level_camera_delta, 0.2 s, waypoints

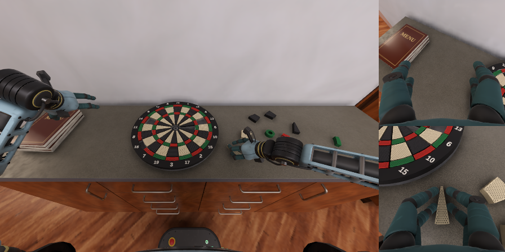R 204 491 318, -38 75 53, 82 1 58, 12, tips 19 -13 131, 19 15 131, -19 17 132, -19 -17 132. L -434 304 378, -35 71 61, 87 0 50, 112, tips 19 66 131, 19 -66 131, -19 -66 131, -19 66 131. Base. Head 0 47. Camera 522, 0 73 68, 100 0 0

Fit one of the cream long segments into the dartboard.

R500499500500500500492t500503498i500493498m500490497r500510497 L500500500
